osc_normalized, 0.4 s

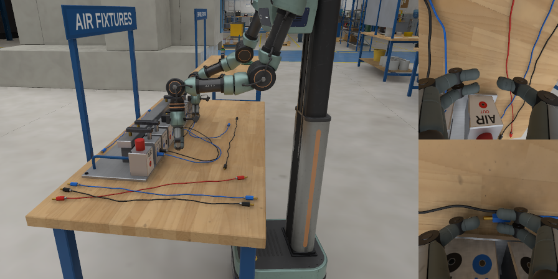R 426 -440 -6, 0 0 -100, 3 100 0, 23, tips 0 -21 129, 12 20 130, -12 19 130. L 475 262 91, -2 24 -97, -4 97 24, 23, tips 0 21 129, 12 -20 130, -12 -20 131. Base. Camera 375 1413 584, -1 -93 -37, -100 2 -1

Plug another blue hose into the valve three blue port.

[-0.180, 0.007, 0.006, 0.000, 0.000, 0.000, 0.63, 0.000, 0.000, 0.000, 0.000, 0.000, 0.000, 0.000, 0.000, 0.000, 0.000, 0.000, 0.000, 0.000, 0.000, 0.000, 0.63, 0.000, 0.000, 0.000, 0.000, 0.000, 0.000, 0.000, 0.000, 0.000, 0.000, 0.000, 0.000]
